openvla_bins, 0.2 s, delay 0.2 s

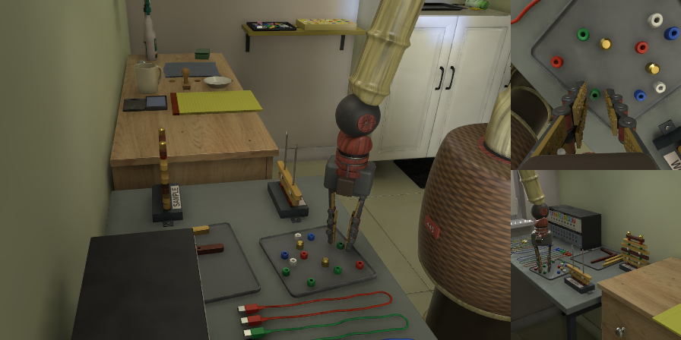R 185 143 968, -2 88 47, -93 -19 31, 26. Base. Camera 1384, 3 -89 -46

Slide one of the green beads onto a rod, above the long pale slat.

128 128 129 128 128 128 0 128 128 128
